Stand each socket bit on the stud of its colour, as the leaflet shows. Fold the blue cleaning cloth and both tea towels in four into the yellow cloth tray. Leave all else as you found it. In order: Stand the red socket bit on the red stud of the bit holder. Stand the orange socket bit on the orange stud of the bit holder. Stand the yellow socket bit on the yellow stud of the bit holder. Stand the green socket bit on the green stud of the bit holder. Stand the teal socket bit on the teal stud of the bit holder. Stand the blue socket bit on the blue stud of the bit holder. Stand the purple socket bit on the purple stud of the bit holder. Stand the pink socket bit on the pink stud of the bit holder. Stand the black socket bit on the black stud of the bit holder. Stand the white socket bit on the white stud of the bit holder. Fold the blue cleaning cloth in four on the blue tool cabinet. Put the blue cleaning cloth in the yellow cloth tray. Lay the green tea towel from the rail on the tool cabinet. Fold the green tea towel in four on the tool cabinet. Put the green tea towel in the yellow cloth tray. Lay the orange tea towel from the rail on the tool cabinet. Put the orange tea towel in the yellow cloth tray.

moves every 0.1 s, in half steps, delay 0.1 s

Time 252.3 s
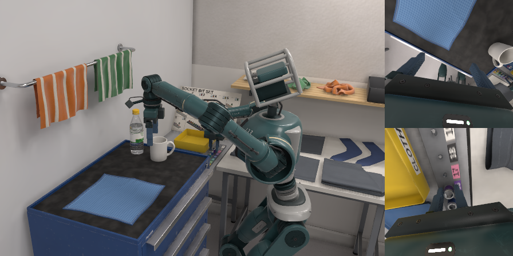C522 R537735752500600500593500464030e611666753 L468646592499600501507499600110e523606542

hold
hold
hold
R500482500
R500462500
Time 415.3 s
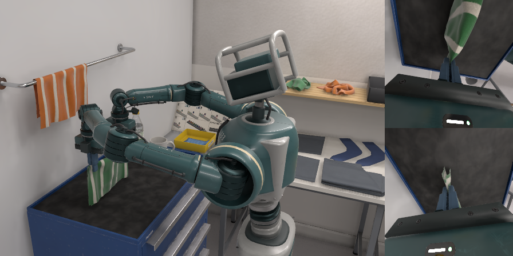C522 R436666605500600500593500463002e507611626 L418665560499600500593501463002e457610496

R530520488 L530518488
R530520488 L530520488
R530522488 L530522488
R530524488 L530522488
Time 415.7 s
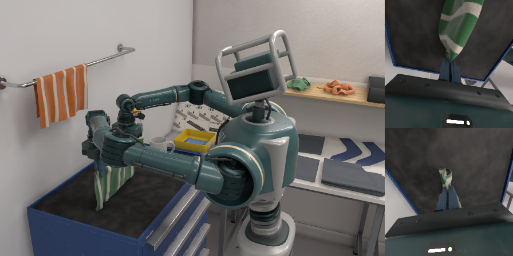C522 R442671602500600500593500463002e511612632 L425670558499600500593501463002e456611490

R528524489 L528522489
R527524490 L526524489
R527524490 L526526489
R528526489 L528526489
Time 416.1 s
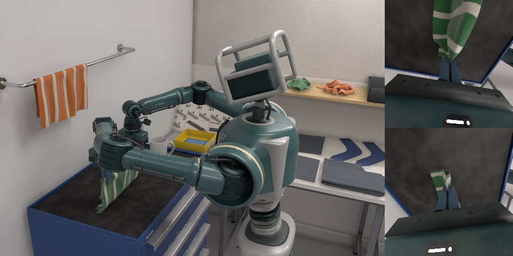C522 R449676600500600500593500463002e514613636 L431675555499600500593501463002e455612485

R528526489 L528524489
R527526490 L528524489
R526526489 L528526489
R528524489 L527526490
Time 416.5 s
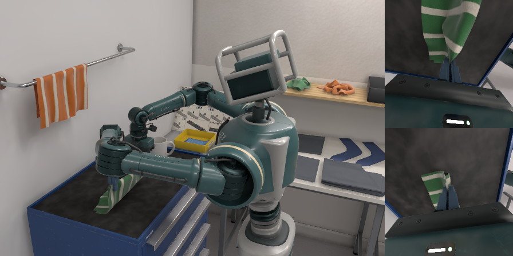C522 R455682598500600500593500463002e516615639 L437681553499600500593501463002e454614481

R528524489 L526526489
R528526489 L527526488
R527526490 L528524489
R526524489 L528522489e501500488
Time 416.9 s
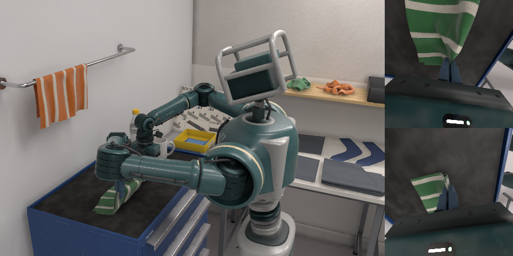C522 R461688595500600500593500463002e518617641 L443687550499600500593500463002e454615478

R528524489 L528524489e501500488
R530522488e505500504 L528522489
R530520488 L530522488
R530520488 L531520486
